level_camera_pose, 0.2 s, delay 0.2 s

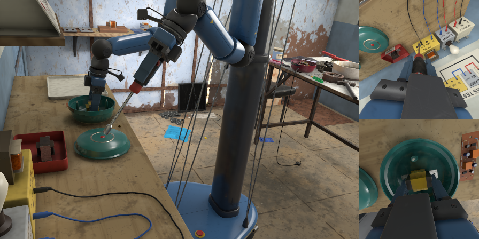R -302 497 1173, -16 98 -6, -37 0 93, 60. L -74 244 771, -49 79 -37, -10 -47 -88, 33. Base. Camera 1350, 3 41 91, 100 -8 0
R425624543484598494463500593060 L481561443451579463490453412033 B500500500

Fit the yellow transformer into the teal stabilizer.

R425624543484598493463500593076 L482561443451579463490453412000
